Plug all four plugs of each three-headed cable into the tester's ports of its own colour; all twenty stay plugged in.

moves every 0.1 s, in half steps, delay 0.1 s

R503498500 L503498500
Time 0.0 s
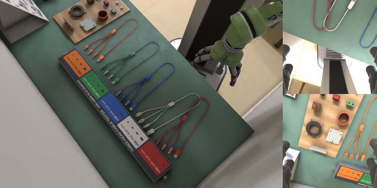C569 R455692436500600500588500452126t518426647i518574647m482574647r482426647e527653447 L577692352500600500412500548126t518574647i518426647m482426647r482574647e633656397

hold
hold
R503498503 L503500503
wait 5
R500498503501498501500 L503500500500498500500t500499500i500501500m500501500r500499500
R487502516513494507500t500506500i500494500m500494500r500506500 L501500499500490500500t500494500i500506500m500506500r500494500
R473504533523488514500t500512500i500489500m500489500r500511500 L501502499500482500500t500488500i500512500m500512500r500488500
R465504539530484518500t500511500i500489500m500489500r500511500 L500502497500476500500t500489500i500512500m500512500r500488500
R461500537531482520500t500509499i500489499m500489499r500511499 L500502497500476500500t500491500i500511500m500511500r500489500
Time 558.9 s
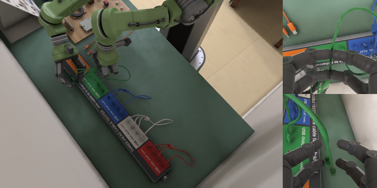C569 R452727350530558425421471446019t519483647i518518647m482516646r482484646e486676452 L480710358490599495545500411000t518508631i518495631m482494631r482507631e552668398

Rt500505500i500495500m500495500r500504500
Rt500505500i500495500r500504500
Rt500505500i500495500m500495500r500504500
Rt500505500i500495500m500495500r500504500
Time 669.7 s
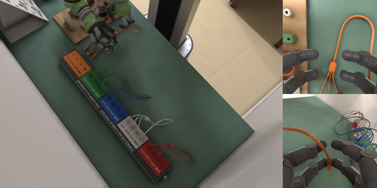C569 R484727393565525429449446434000t518493642i518504643m482508647r482490647e488688496 L493734426500600500564500424032t518524631i518476631m482476631r482524631e566689445

Rt500531476i500459460m500449450r500552450 L510518490
Rt500525482i500465470m500454461r500548460
Rt500519487i500471478m500460470r500542469
Rt500513491i500478485m500466478r500536477
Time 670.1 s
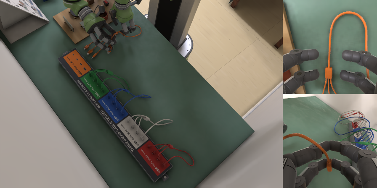C569 R484727393565525429449446434000t518495641i518504642m482507646r482490647e488688496 L494738424500600500556500417032t518524631i518476631m482476631r482524631e567690445

Rt500507495i500486492m500474485r500528484
Rt500500499i500495498m500483492r500519491
Rt500495502i500504503m500492497r500509496
Rt500494503i500507504m500495498r500506498
hold
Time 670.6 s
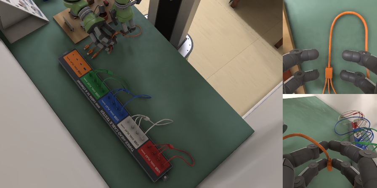C569 R484727393565525429449446433001t518490642i518507644m482509647r482489647e488688496 L494738424500600500556500417032t518524631i518476631m482476631r482524631e567690445

Rt500499502i500503502m500494498
Rt500502501i500499500
Rt500514495i500481491m500478489r500524488 L502504501
Rt500530482i500460470m500457468r500544467 L503522500500502500500
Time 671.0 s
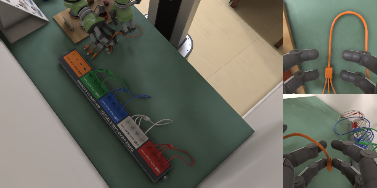C569 R484727393565525429449446434000t518491644i518506644m482508647r482489647e488688496 L494738424500600500556500417032t518524631i518476631m482476631r482524631e567690445

Rt500538469i500452449m500446443r500555443 L501538498
Rt500533473i500457456m500449449r500553449 L500538500
Rt500530478i500459463m500452456r500550456 L502528501
Rt500534472i500454452m500448445r500554445
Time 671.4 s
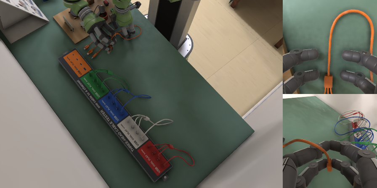C569 R484727393565525429449446433000t518496642i518504643m482507646r482490646e488688496 L494745424500600500556500417032t518524631i518476631m482476631r482524631e567692445

Ri500453451r500554444 L502504501
Rt500535472
Lt500499500
Ri500452451
Lt501499500
Rt500536472
Ri500451451
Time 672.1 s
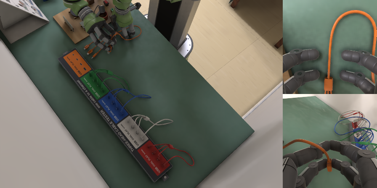C569 R484727393565525429449446434000t518496642i518504643m482507646r482490646e488688496 L494745424500600500556500417031t519523630i518476630m482476630r482524630e567692446

hold
Lt500498500i500502500m500502500r500498500
Ri500451450 Lt499495500i500505500m500505500r500495500
hold
Li500505500m500505500r500495500
Lt500498500i500505500m500505500r500496500
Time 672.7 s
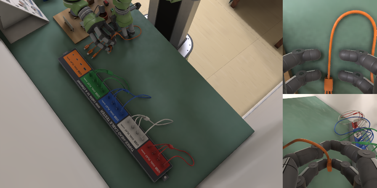C569 R484727393565525429449446434000t518497642i518505644m482507646r482490646e488688496 L494745424500600500556500417023t518519630i518480630m482480630r482520630e567692446

Li500505500m500505500r500496500
Lt500498500i500505500m500505500r500496500
L502500501t500497501i500504501m500504501r500496501
Lt500496501i500504501m500504501r500496501
